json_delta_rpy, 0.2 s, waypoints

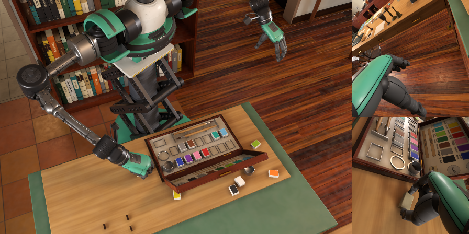R 430 -405 27, 0 -1 -100, 71 70 -1, 23, tips 15 20 124, 15 70 125, 6 45 63, -10 42 56, -22 41 51. L 449 342 148, 1 0 -100, -100 -1 -1, 96, tips 15 12 123, 21 -106 124, 4 -106 125, -13 -107 122, -28 -104 102. Base. Camera 903 -722 1075, -42 44 -79, 72 69 0

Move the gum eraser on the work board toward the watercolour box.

{"right": {"position": {"x": 0.1, "y": 0.0, "z": 1.7}, "grip": 0.25, "thumb": {"thumb_x": 0.1, "thumb_y": -0.1, "thumb_z": -0.1}, "index": {"index_x": 0.0, "index_y": 2.0, "index_z": 0.0}, "middle": {"middle_x": 0.0, "middle_y": 0.1, "middle_z": 0.0}, "ring": {"ring_x": -0.1, "ring_y": -1.3, "ring_z": 0.1}, "little": {"little_x": 0.4, "little_y": 0.0, "little_z": -0.1}}, "left": {"position": {"x": 0.2, "y": 0.1, "z": -0.1}}}
